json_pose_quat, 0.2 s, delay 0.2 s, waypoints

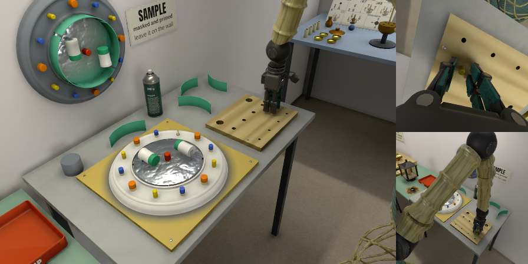R 404 -597 26, -1 1 -100, 43 90 1, 32. Base. Camera 577 495 691, 9 -80 -59, -100 -9 -3
{"arm": {"position": [0.404, -0.597, 0.026], "rotation": [0.006, -0.222, -0.975, -0.005], "gripper": 0.032}, "base": [0.000, 0.000, 0.000]}

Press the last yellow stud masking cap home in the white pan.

{"arm": {"position": [0.404, -0.598, 0.026], "rotation": [0.005, -0.219, -0.976, -0.003], "gripper": 0.000}}
